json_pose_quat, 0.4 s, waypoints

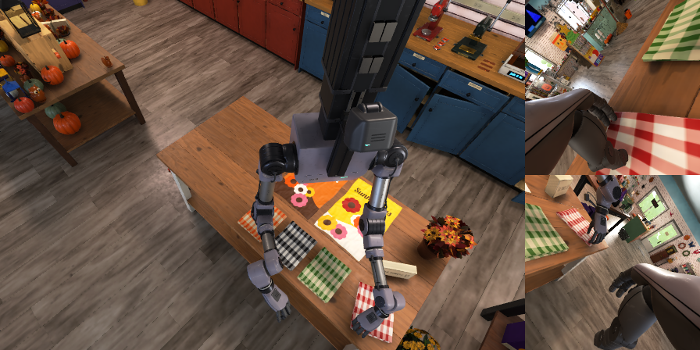R 470 -243 203, 21 -15 -97, 57 82 0, 68, tips 15 5 124, 24 88 125, 5 88 125, -14 88 122, -37 88 109. L 547 156 21, 16 7 -98, -33 95 2, 50, tips 15 -14 124, 23 -79 126, 5 -79 125, -14 -80 122, -35 -80 110. Base. Camera 679 -320 1494, -56 5 -83, 8 100 0
{"right": {"position": [0.470, -0.243, 0.203], "rotation": [0.125, 0.299, 0.945, -0.038], "gripper": 0.068, "thumb": [0.015, 0.005, 0.124], "index": [0.024, 0.088, 0.125], "middle": [0.005, 0.088, 0.125], "ring": [-0.014, 0.088, 0.122], "little": [-0.037, 0.088, 0.109]}, "left": {"position": [0.547, 0.156, 0.021], "rotation": [0.085, -0.163, 0.983, 0.024], "gripper": 0.050, "thumb": [0.015, -0.014, 0.124], "index": [0.023, -0.079, 0.126], "middle": [0.005, -0.079, 0.125], "ring": [-0.014, -0.080, 0.122], "little": [-0.035, -0.080, 0.110]}, "base": [0.000, 0.000, 0.000]}

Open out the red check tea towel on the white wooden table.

{"right": {"thumb": [0.015, 0.004, 0.124], "middle": [0.005, 0.089, 0.125], "ring": [-0.015, 0.088, 0.121]}, "left": {"position": [0.546, 0.161, 0.020], "index": [0.023, -0.079, 0.125]}}
